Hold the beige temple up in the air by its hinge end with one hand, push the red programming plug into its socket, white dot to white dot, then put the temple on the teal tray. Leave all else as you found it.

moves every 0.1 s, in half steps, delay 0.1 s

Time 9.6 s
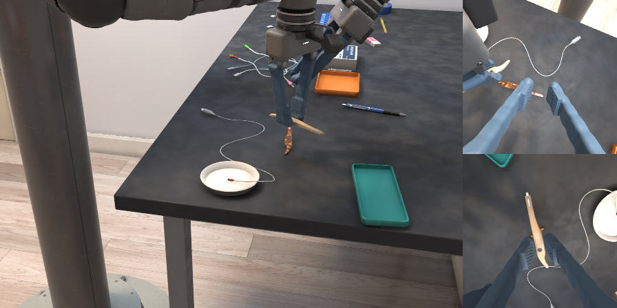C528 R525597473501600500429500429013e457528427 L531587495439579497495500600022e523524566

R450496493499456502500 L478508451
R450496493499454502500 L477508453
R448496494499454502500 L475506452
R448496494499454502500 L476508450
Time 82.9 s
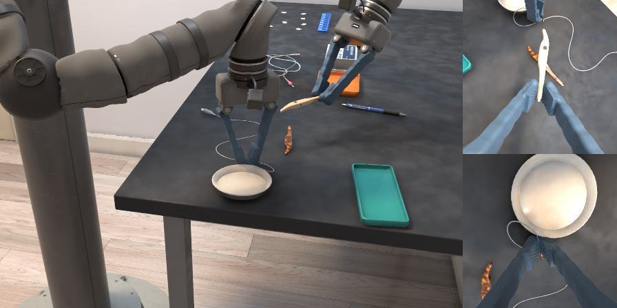C528 R507614461501600499404500473000e433561425 L543596493449579467445500584006e522530577

R498488499
R500480500
R502476501
hold
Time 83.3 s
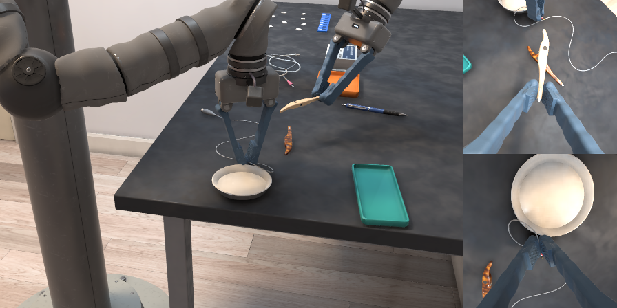C528 R507612461501600499404500473000e433560424 L543596493449579467445500584006e522530577

R500492500
hold
hold
hold
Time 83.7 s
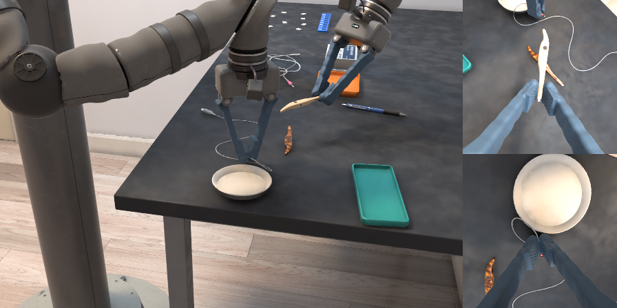C528 R507610461500600499404500473000e434559423 L543596493449579467445500584006e522530577

R500490500 L484500492
R500478500 L466500481
R501462498 L442500468
R501452496500498500500e514476487 L426500458
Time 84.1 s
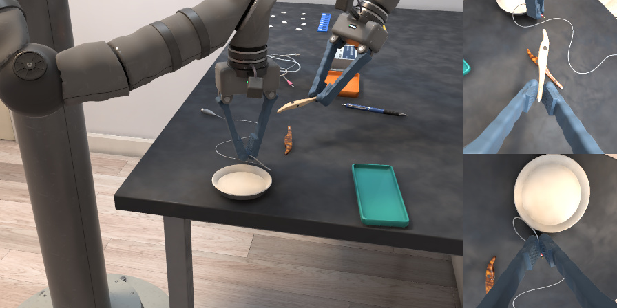C528 R507608461501600499404500473000e434558422 L540596492449579467445500584006e522531578

R504446493505490503500e514474485 L416500451
R505448489509480505500 L412500450
R506456487513470506500 L414500450
R500468494515466506500 L417500453
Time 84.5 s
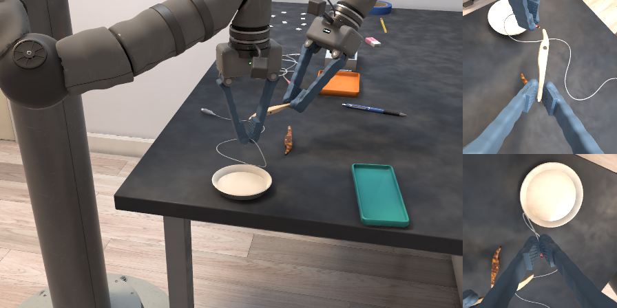C528 R507599459500600502405500468000e436554420 L526596484449580467445500584006e521532579

R493480502514468508500 L434500462
R491490510513474507500 L453500473499500502500
R493498511 L474500487
R496500507503492503500 L489500495
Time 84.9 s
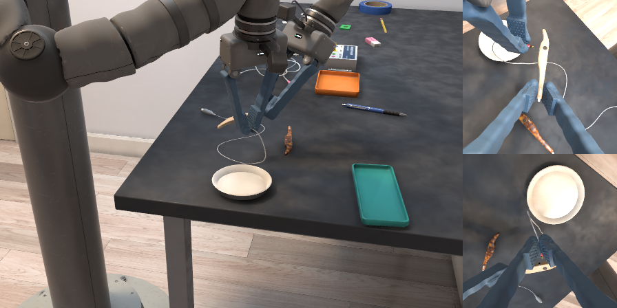C528 R507595459494599510413500450000e437551418 L514596477449580467445500584006e520534577

hold
R500500500500500500500
hold
hold
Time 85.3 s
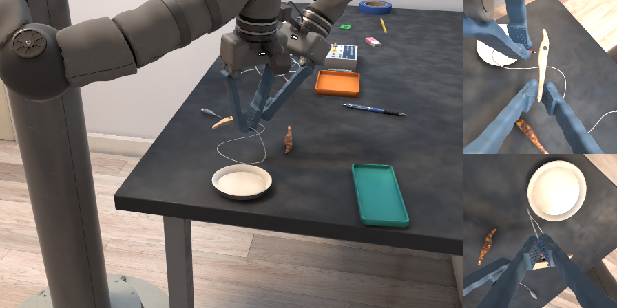C528 R506595460493599511415500447000e438551418 L512596476449579467445500584006e520534577

R500502500505500491500
R500502500511500482500e459542499
R499502502517500474500e439560503
R499500502521500468500e430566506
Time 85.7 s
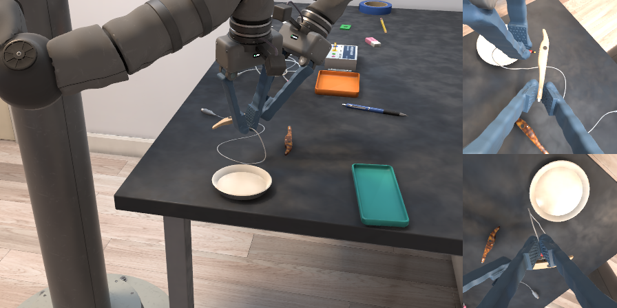C528 R506595460500599515415508447000e435554418 L512596476449579467445500584006e520534577

R499500502519500466500e425566509
R500500500519500466500e422564512
R500500500519500466500e423560519
R500500500521500466500
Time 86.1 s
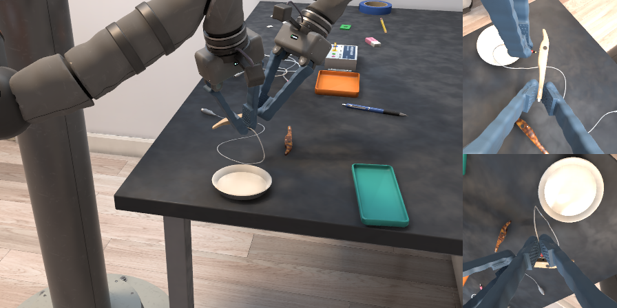C528 R506595461520594527419532450000e422565419 L512596476449579467445500584006e520534577

R500500500521500466500
R500500500521500466500
R502500501519500466500
R500500500519500466500
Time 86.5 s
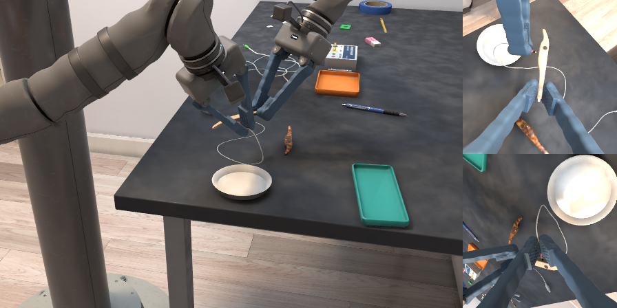C528 R506595461538584539429554455000e408575423 L512596476449579467445500584006e520534577

R500500500518502470500
R500498500515502475500e449530536
hold
R500500500504500493500
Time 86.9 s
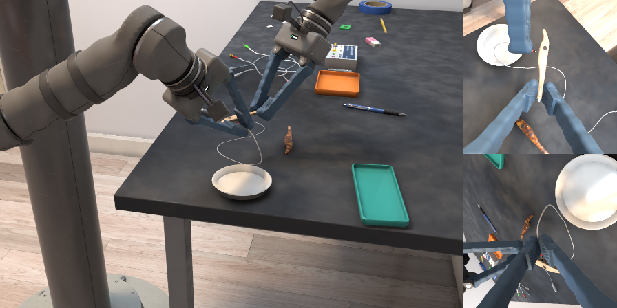C528 R506595461552571547439570462000e396581429 L512596476449579467445500584006e520534577

hold
hold
hold
hold
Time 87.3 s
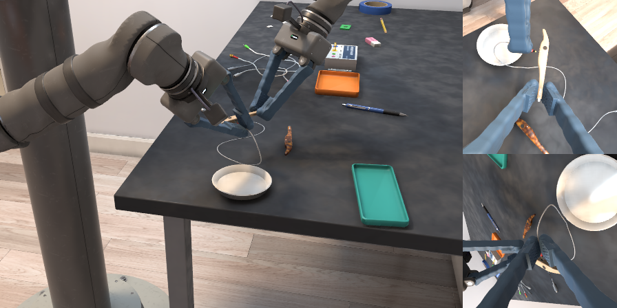C528 R506595461554570548441571463000e395583431 L512596476449579467445500584006e520534577

hold
hold
hold
hold
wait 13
